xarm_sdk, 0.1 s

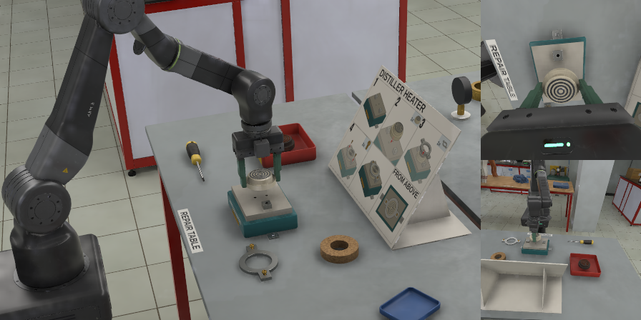R 564 75 104, 0 0 -100, 100 -1 0, 71. Base. Camera 162 -1527 1007, 19 87 -46, 96 -25 -7
arm.set_servo_cartesian([564.1, 74.8, 104.2, -179.9, 0.0, 89.2])
arm.set_gripper_position(549)
base.move(0.0, 0.0, 0.0)

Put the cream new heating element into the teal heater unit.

arm.set_servo_cartesian([563.2, 77.3, 99.9, -179.9, -0.2, 89.2])
arm.set_gripper_position(473)
base.move(0.0, 0.1, 0.0)
